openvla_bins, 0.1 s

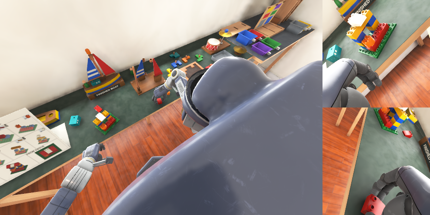R -10 -46 838, -3 51 86, -96 22 -17, 25, tips 15 28 124, 24 68 125, 6 68 125, -10 40 63, -21 39 56. L -322 256 638, 0 50 87, 38 80 -46, 42, tips 15 -18 124, 24 -75 125, 6 -76 125, -10 -41 66, -21 -39 60. Base. Camera 725, 0 -50 -87

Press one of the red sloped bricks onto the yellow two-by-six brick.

127 124 122 128 128 129 27 128 128 128 128 128 128 128 128 128 128 128 128 128 128 128 128 128 128 128 128 128 113 128 128 128 128 128 128 128 128 128 128 128 128 128 128 128 128 128 128
